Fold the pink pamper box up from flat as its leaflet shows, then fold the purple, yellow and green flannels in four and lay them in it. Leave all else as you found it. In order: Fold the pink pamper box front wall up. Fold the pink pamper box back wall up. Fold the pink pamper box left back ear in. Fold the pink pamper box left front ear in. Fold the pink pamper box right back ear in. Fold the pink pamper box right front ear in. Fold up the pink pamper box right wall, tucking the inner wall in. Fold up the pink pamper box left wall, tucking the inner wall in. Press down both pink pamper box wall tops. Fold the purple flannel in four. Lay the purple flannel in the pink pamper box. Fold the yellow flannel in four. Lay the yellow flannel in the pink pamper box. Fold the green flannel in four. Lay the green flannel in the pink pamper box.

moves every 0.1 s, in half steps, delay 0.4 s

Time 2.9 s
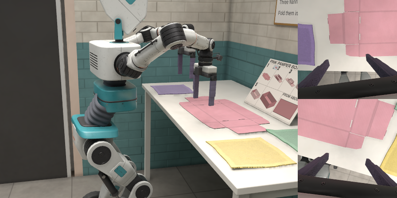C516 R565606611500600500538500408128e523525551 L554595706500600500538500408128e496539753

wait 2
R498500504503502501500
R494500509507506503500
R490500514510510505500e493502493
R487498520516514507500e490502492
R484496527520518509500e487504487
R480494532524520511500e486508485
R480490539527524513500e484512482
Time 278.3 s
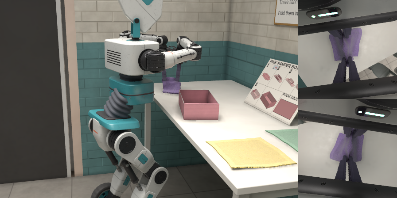C516 R548613772491600502516500599008e563557697 L527613775509600498484500401009e459549818

R529452444498534501500 L535454469500534500500
R529454441499534498500 L537456465502532499500
R531456436497534499500 L541458460502532499500
R532460435498532501500e527472438 L543462459500534500500
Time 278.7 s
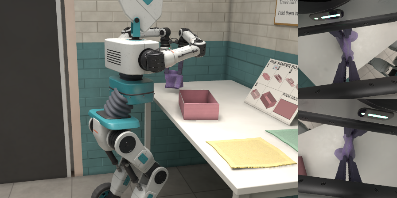C516 R552601763492600504537500593008e570551688 L533601771508600496462500407009e466543815

R534464434498532501500e523462431 L546466457500534500500
R533468432497534499500e520470431 L548468456502534499500
R532472430497534499500e518482432 L550472452502534499500
R535476431498534501500e517490433 L552476451500532500500
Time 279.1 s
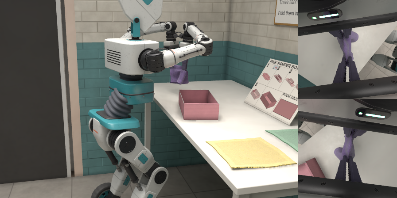C516 R559591750493600506559499581008e577546675 L542591762507600495441500419008e477538809

R535480428498534501500e510476425 L554482447499532498500
R535484428497532499500e506476423 L555486444501534497500
R535488428497532499500e505490426 L556490443502534499500
R533494432498530501500e504500436 L556494446500530500500
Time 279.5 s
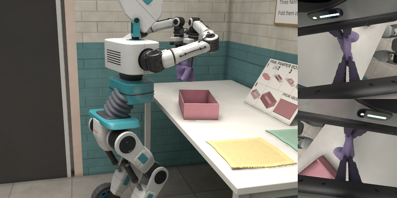C516 R566585735494600507577500563008e581542660 L553585752505600493423499436008e490535799

R521498458498520501500e501500460 L535498466499520498500
R506500487e500498488
hold
hold
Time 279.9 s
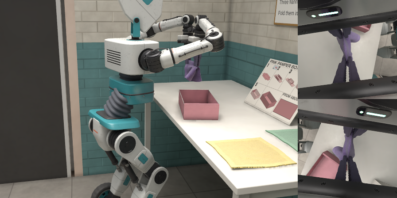C516 R574582720496600508590500543008e583539644 L565582740503600492410499457008e503534786

hold
hold
hold
hold
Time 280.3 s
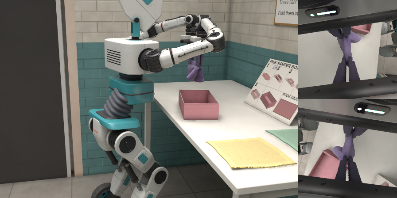C516 R575582719496600508591500540008e583539642 L566582738503600492409500459008e504534785

hold
hold
hold
hold
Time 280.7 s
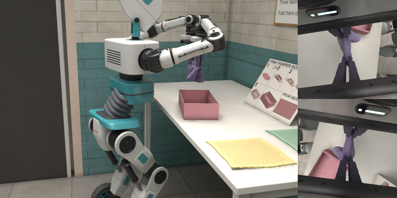C516 R575582719496600508591500541008e583539642 L566582738504600492409500459008e504534785

hold
hold
hold
hold
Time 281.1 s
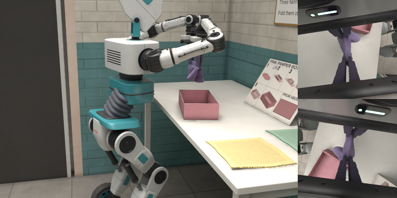C516 R575582719496600508591500541008e583539642 L566582738504600492409500459008e504534785

hold
hold
hold
hold
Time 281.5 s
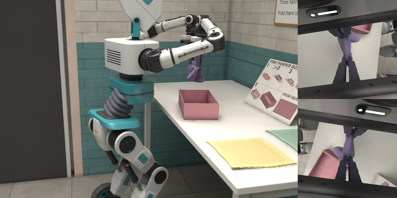C516 R575582719496600508591500541008e583539642 L566582738504600492409500459008e504534785

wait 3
R500500500 L499500503
R501500502 B500500498
R499500503 L498500504500500500500 B500500495
R499500503500498500500 L499500506 B500500493
R499500506 L497500507502498499500 B500500492
R497500511500498500500 L495500510 B500500490
R496500512499498498500 L494498513500498500500 B500500489
R497500514499496498500 L492500514500498500500 B500500487
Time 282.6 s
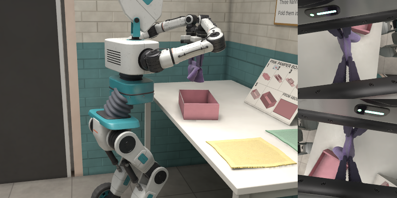C516 R575582718496600508592500540008e582539641 L566582738504600492408500460008e505534785

R496500517500496500500 L492500517500496500500 B500500485
R496500519500496500500 L491500520501496502500 B500500483
R495500522500494500500 L488500522501496502500 B500500482
R493502523500494500500 L487500525500494500500 B500500481
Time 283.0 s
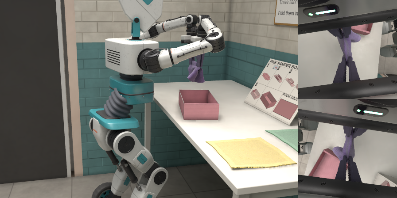C516 R575582717496600508592500539008e581538640 L567582737504600492408500460008e506534785

R491502527500494500500 L488500526500494500500 B500500480
R492500529500494500500 L487500527500494500500e481494522 B500500479
R493500530499492498500 L485500528500492500500 B500500479
R491500531499492498500 L484498531500492500500 B500500478
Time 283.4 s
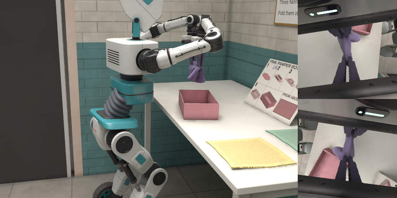C516 R576582716496600509592500539008e578538639 L568582736504600492408500462008e509535787

R491500534500492500500 L484500534501492502500 B500500477
R491502534500492500500 L484500531501492502500 B500500476
R491500534500492500500 L484500531500492500500 B500500476
R491500534500490500500e495492534 L484500534500492500500 B500500477
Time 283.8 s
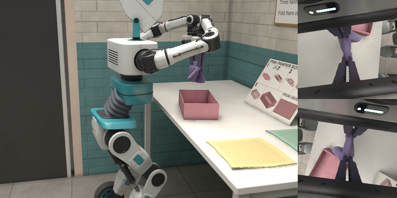C516 R576582715497600508593500538008e575538638 L568582735504600492408500462008e511534789

R490500537500490500500 L482500535501492502500 B500500477
R490500537500492500500 L482500535501492502500 B500500477
R492500536500492500500 L484500534500492500500 B500500477
R491500534499490498500 L484500534500492500500 B500500478
